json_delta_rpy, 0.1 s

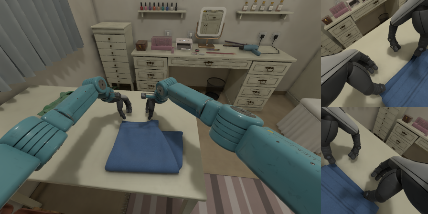R 683 9 826, -19 28 -94, 98 11 -17, 43, tips 15 18 124, 21 76 125, 4 76 125. L 695 123 825, -25 -20 -95, -94 31 18, 43, tips 15 -17 124, 21 -76 126, 4 -76 126. Base. Head -5 41. Camera 178 -7 1306, 75 -7 -65, -9 -100 0

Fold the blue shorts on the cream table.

{"right": {"position": {"x": 0.5, "y": 0.6, "z": 6.3}, "grip": 0.46}, "left": {"position": {"x": 0.7, "y": 0.1, "z": 6.5}, "rotation": {"roll": -0.2, "pitch": -0.4, "yaw": -0.1}}}
